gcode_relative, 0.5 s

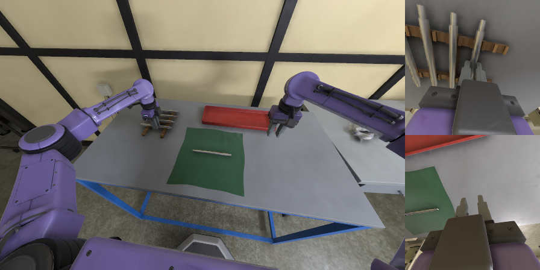R 552 -233 111, 0 0 -100, -2 -100 0, 26. L 612 329 25, 0 0 -100, -100 1 0, 13. Base. Head 8 48. Camera 128 11 528, 66 9 -74, 14 -99 0

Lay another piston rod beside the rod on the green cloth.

T2 G91 G1 X-6.7 Y-22.0 Z40.4 A0.0 B0.0 C0.0 S6.5
